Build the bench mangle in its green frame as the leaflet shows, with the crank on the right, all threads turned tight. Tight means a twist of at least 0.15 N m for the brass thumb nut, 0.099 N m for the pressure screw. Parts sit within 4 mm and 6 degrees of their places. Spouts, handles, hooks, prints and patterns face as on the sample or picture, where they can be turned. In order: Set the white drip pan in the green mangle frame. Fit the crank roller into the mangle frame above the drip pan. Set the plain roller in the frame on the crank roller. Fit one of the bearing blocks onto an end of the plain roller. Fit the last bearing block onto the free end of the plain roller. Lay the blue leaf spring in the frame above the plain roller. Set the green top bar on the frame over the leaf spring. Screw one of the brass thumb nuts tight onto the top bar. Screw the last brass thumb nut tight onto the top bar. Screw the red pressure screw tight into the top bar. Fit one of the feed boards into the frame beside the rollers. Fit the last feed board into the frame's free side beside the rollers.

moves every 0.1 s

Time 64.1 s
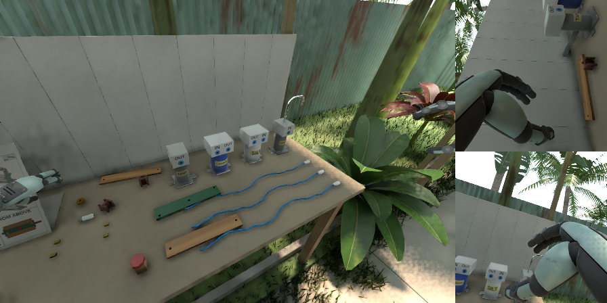C536 R598544326435562543496440580062t513502604i517577606m503576605e628590245 L379591331461569561444535425048t513491605i518430605m504431605e367580219

L529527537497511504500e503510543
L529527537497511504500e507513544
L529527537496511505500e510515544
L528529537496510506500e514516544
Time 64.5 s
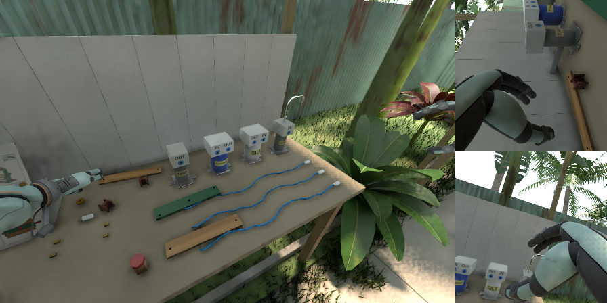C536 R598544326435562543496440580062t513502604i517577606m503576605e628590245 L394605349467570563429526434048t513491605i518430605m504431605e370585238

L528529537497510506500e517514544
L527529537497510506500e520512544
L526530538496510506500e523510544
L524528536496510507500e525507543
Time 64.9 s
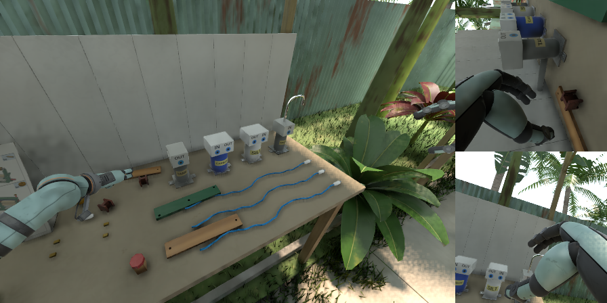C536 R598544326435562543496440580062t513502604i517577606m503576605e628589245 L405618366469570564418515444048t513491605i518430605m504431605e378590257

L520527533497510508500
L515523527497508507500
L510518521497507506500
L505513513498505505500
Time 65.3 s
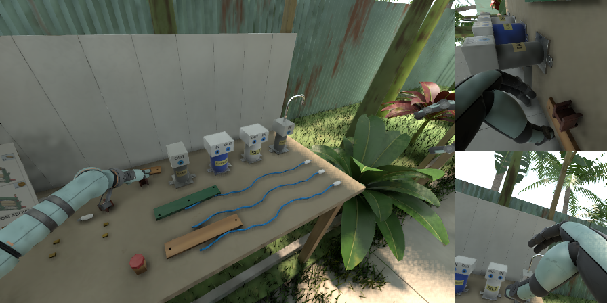C536 R598544326435562543496440580062t513502604i517577606m503576605e628589245 L412628379470570565411504455048t513491605i518430605m504431605e388591271

L502507507499503503500
L500502503
L500500500500501500500
hold
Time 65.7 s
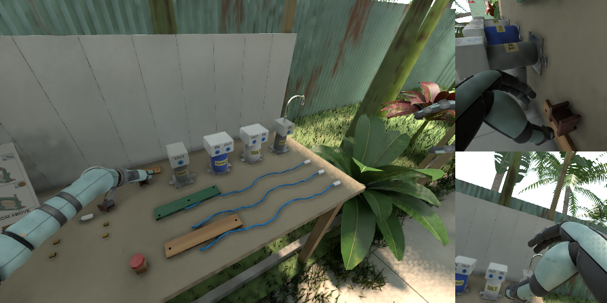C536 R598544326435562543496440580062t513502604i517577606m503576605e628589245 L412631381470570565409501458048t513491605i518430605m504431605e390592273

hold
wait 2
L499499499
hold
L499499498
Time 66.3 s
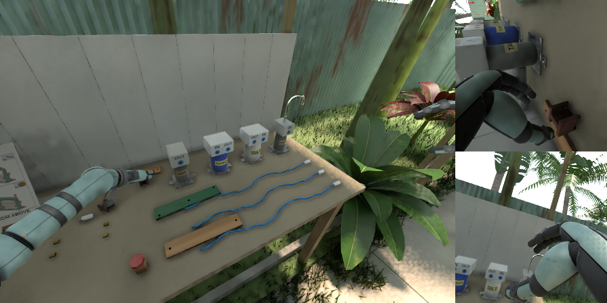C536 R598544326435562543496440580062t513502604i517577606m503576605e628589245 L412631381471570565409501458048t513491605i518430605m504431605e390592274

hold
hold
hold
L497504503
L494509507499499501500
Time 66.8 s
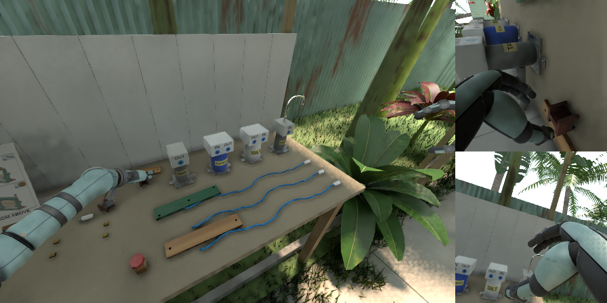C536 R598544326435562543496440580062t513502604i517577606m503576605e628589245 L411632382471570565409501458048t513491605i518430605m504431605e391592274

L492513510
L492515511
L493512510
L495509508
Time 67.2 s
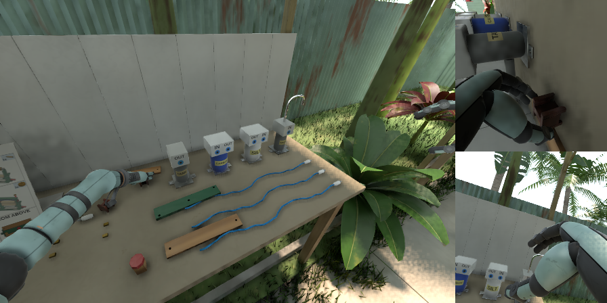C536 R598544326435562543496440580062t513502604i517577606m503576605e628589245 L408638386470571564410500457048t513491605i518430605m504431605e397593279

L497504504
hold
hold
Lt500497500i500503500m500503500
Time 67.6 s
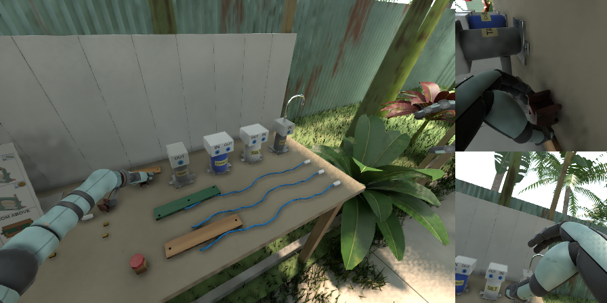C536 R598544326435562543496440580062t513502604i517577606m503576605e628589245 L408640388469571564410500457048t513491605i518430605m504431605e400594281

Lt500492500i500508500m500508500
Lt500488500i500512500m500512500
Lt500497500i500502500m500501500
Lt500492498i500505499m500502499
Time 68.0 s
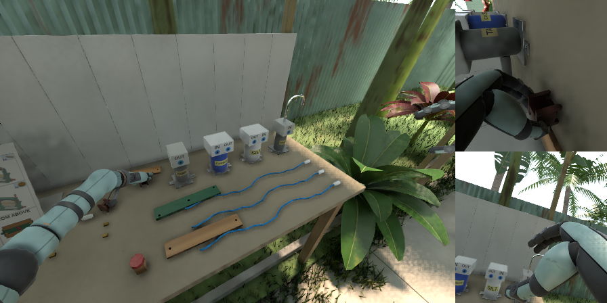C536 R598544326435562543496440580062t513502604i517577606m503576605e628589245 L408640388469571564410499457032t513483605i518439605m504439605e400594281

Lt501487497i499508498m500503499
Lt501483496i499511498m500506499
Lm500506499
Li500511498
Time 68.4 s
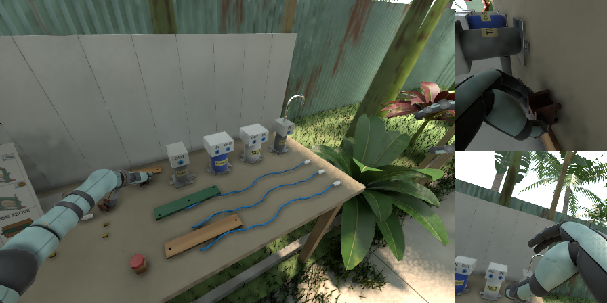C536 R598544326435562543496440580062t513502604i517577606m503576605e628589245 L408640388469571564410499457029t513480604i517439605m504439605e400594281

hold
hold
L500492499
L499484498
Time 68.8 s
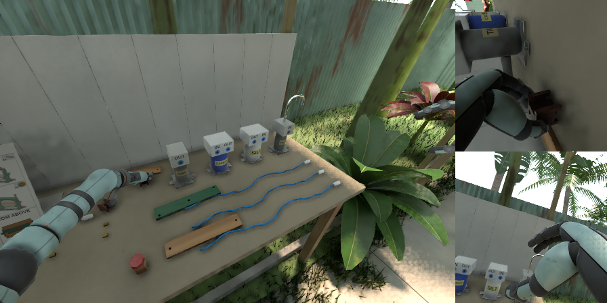C536 R598544326435562543496440580062t513502604i517577606m503576605e628589245 L408639388469571564410499457029t513481604i518440605m504439605e399593280

L496477492501501498500
L493473485503502495500
L487472473504503494500
L482472462504503493500
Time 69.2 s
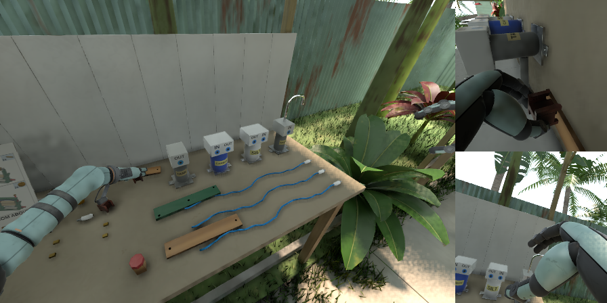C536 R598544326435562543496440580062t513502604i517577606m503576605e628590244 L405628382475570567409506460029t513481604i518440605m504439605e389591272

L480472456504503494500
L479473454504503494500
L478473455503503495500
L478472456502503495500
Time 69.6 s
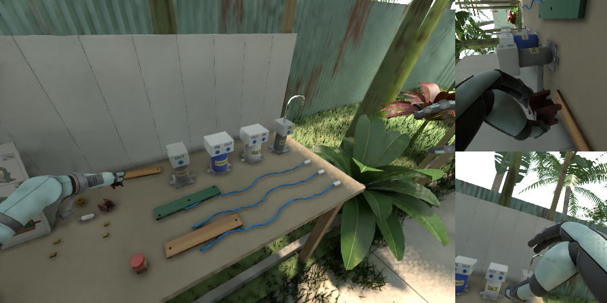C536 R598544326435562543496440580062t513502604i517577606m503576605e628590245 L396616363483568572408515464029t513481604i518440605m504439605e375588253

L478471457502502496500
L478470458502502497500e483481458
L478468458502502497500e486479459
L478467459
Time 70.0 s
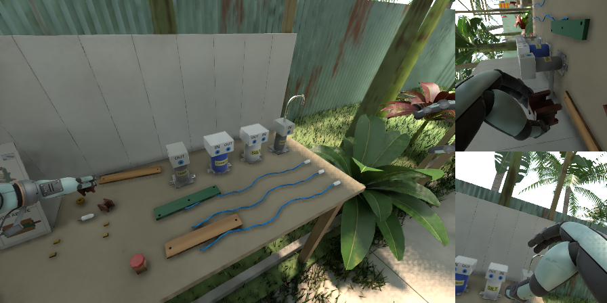C536 R598544326435562543496440580062t513502604i517577606m503576605e628589245 L387603344489566574408521467029t513481604i518440605m504439605e367580234

L478467460501501499500
L478468460
L477469459
L476470458499499500500
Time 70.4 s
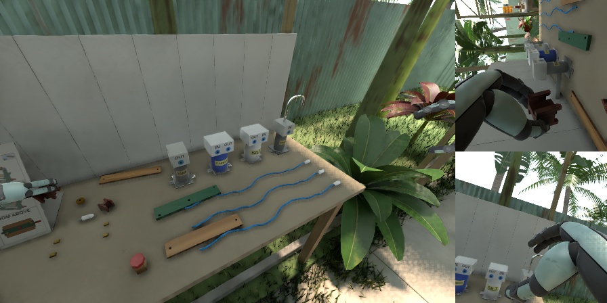C536 R598544326435562543496440580062t513502604i517577606m503576605e628589245 L378590327490566575408522468029t513481604i518440605m504439605e365572217

L476473457499499501500
L475476456499499503500
L474480454498498503500e507497467
L474484453498498503500e509497466
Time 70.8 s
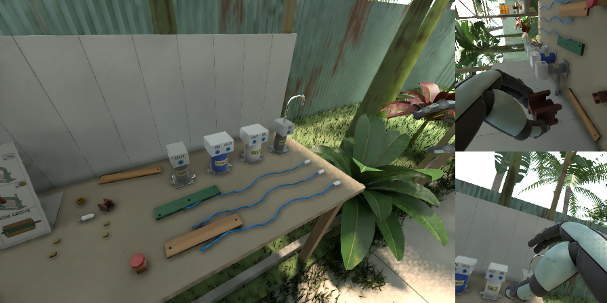C536 R598544326435562543496440580062t513502604i517577606m503576605e628589245 L367580308486567573408518466029t513481604i518440605m504439605e368571202

L473487452497498504500
L473491451497497505500
L473495451497497505500
L474498452496497505500
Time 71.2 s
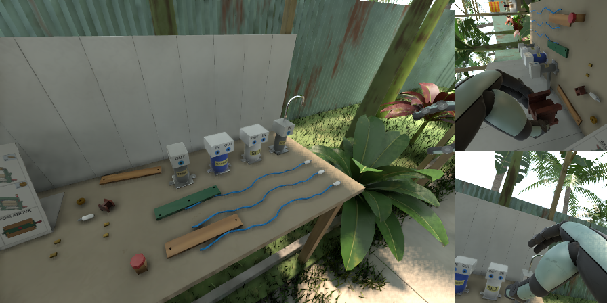C536 R598544327435562543496440580062t513502604i517577606m503576605e628590246 L356577287479569570408510462029t513481604i518440605m504439605e372572190

L477502459496496506500
L482505467496496506500
L489511479497498505500e507511492
L495516491498499503500e505516498
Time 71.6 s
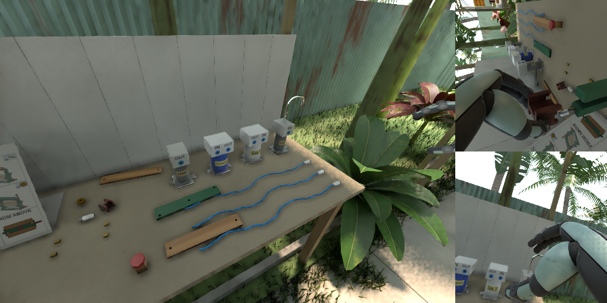C536 R598544327435562544496440580062t513502604i517577606m503576605e628590246 L348580273471570565409501458029t513481604i518440605m504439605e377574183

L498517498
L499513500
L500507500
hold
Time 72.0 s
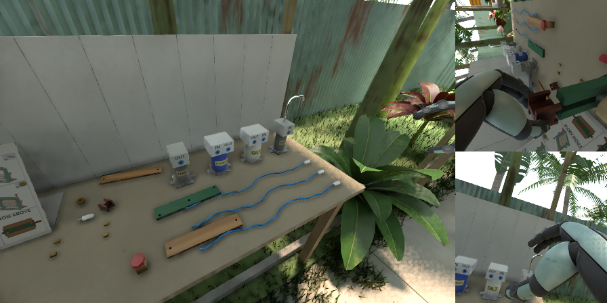C536 R598544326435562543496440580062t513502604i517577606m503576605e628590245 L347586273470570564409499458029t513481604i518440605m504439605e378578182

hold
hold
L499500500499499499500
L499502500499498499500
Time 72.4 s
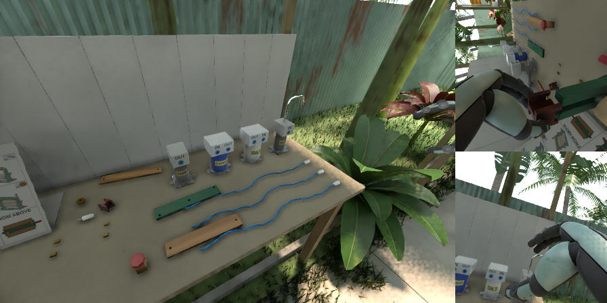C536 R598544326435562543496440580062t513502604i517577606m503576605e628590246 L347586273469571563410500457029t513481604i518440605m504439605e378578182

L499505500
L500506500
L500505499
L500504499
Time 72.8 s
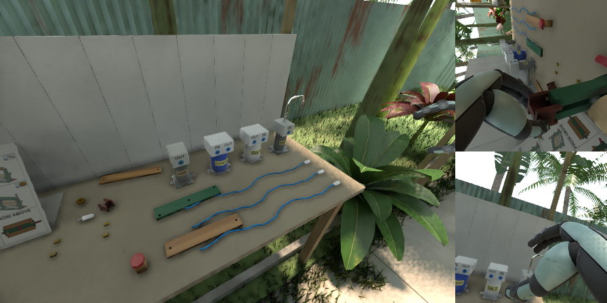C536 R598544326435562543496440580062t513502604i517577606m503576605e628590245 L347589273469571563410500456029t513481604i518440605m504439605e378579182

L500503499
hold
hold
hold
L500504499
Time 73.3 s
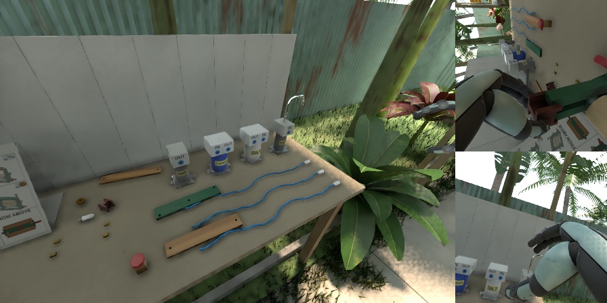C536 R598544326435562543496440580062t513502604i517577606m503576605e628590245 L347590273469571563410500456029t513481604i518440605m504439605e379580182

L500511500500500499500
L500517500
L501520499500500499500
L501518499
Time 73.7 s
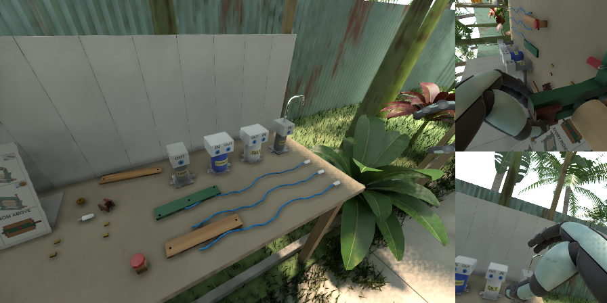C536 R598544326435562543496440580062t513502604i517577606m503576605e628590245 L347597273470572563410501456029t513481604i518440605m504439605e380585183

L501516499500499499500
L501511499
L501507499
hold
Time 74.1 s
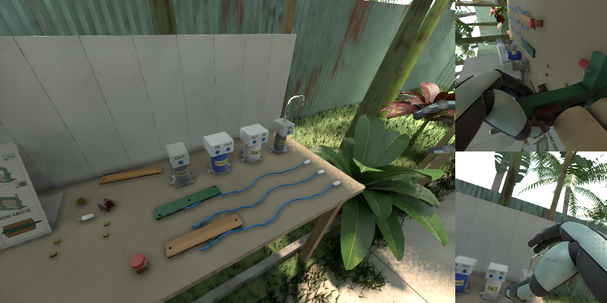C536 R598544326435562543496440580062t513502604i517577606m503576605e628590245 L347603273470572563411502455029t511481604i518440605m503439605e382588183

hold
Lt504485496m500506498
L500499499
Lt502488498i500507499m500504499
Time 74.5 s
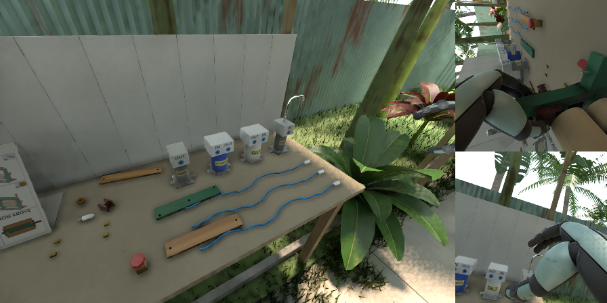C536 R598544326435562543496440580062t513502604i517577606m503576605e628590245 L347604273470572563411502455029t513481604i518440605m503439605e382588183

Lt500496500i500502500m500501500
Lt499500500i500499500m500499500
Lt499501500i500499500m500498500
Lt500502500i500498500m500498500
Lt500502500i500498500m500497500
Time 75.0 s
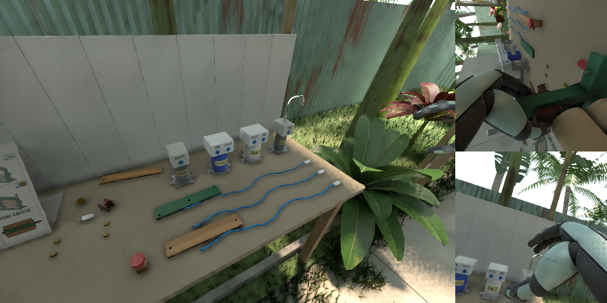C536 R598544326435562543496440580062t513502604i517577606m503576605e628590246 L347604273470572563411502455033t512483605i518438606m503437605e382588183

Lt500504500i500496500m500496500
Lm500498500
Lm500499500
Lt501502500
L501498499
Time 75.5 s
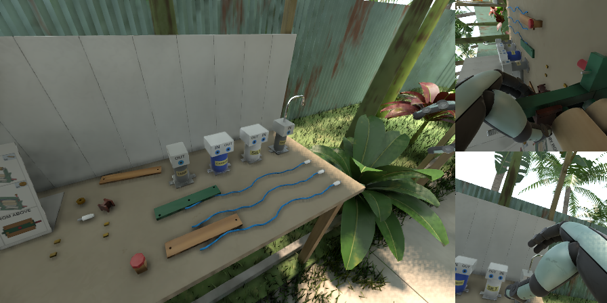C536 R598544326435562543496440580062t513502604i517577606m503576605e628590246 L347604273470572563411502455040t512487605i518434606m503434605e382588183

L503493495
L505487490t500502500i500498500m500498500
L508480483t500504500i500496500m500496500
L511473478
